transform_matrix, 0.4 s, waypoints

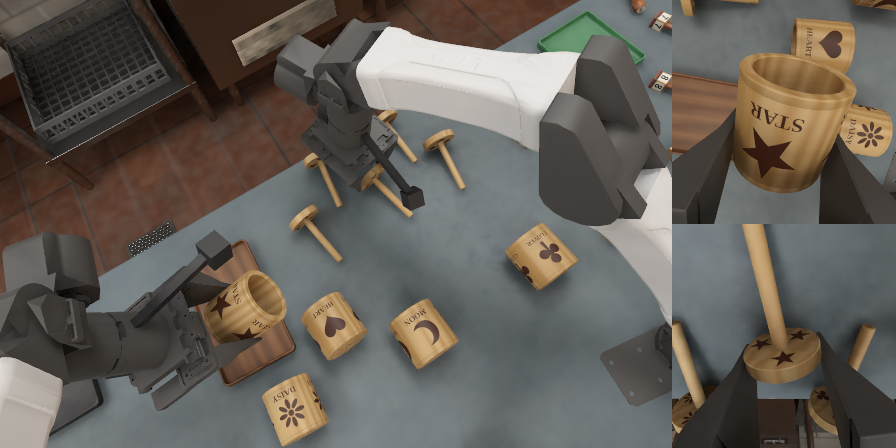R 454 -43 22, 17 5 -98, -36 93 -2, 48. L 293 181 147, 4 -40 -91, -100 -8 -1, 64. Camera 131 58 643, 40 -3 -92, -39 -91 -13
right matrix: -0.917 -0.360 0.173 0.454 -0.357 0.933 0.050 -0.043 -0.180 -0.016 -0.984 0.022; gripper: 0.048
left matrix: 0.065 -0.997 0.041 0.293 -0.912 -0.076 -0.402 0.181 0.404 -0.011 -0.915 0.147; gripper: 0.064

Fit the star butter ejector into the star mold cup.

right matrix: -0.886 -0.180 0.427 0.422 -0.063 0.960 0.272 -0.036 -0.459 0.214 -0.862 0.123; gripper: 0.038
left matrix: 0.065 -0.997 0.041 0.293 -0.912 -0.076 -0.402 0.181 0.404 -0.012 -0.915 0.147; gripper: 0.054
